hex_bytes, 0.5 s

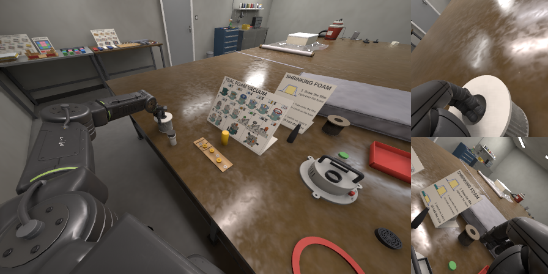R 543 214 177, 8 97 25, 29 -26 92, 81, tips 13 -10 103, 18 89 104, 3 90 105, -11 90 102, -24 88 86. L -255 475 646, 0 100 -4, 2 -4 -100, 51, tips 13 -7 105, 20 -71 105, 5 -71 105, -9 -34 55, -18 -33 50. Base. Head 29 43. Camera 567, 0 68 73, 100 0 0

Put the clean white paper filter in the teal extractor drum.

80080080080080080000080080080080080080080080080080080080080080080080080080080080080093780179C80B80087D8008008787FA800800800800800800800800800800800
